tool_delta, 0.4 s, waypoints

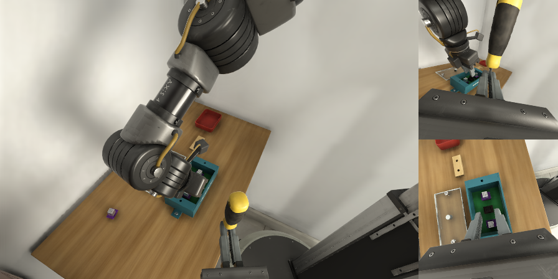R -1 522 322, 22 86 45, 90 0 -44, 29. L 77 433 164, -7 1 100, 100 0 7, 5. Camera 1326, 7 73 68, 100 -10 0

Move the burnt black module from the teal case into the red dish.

R499500529501500501498 L500500500500500500495
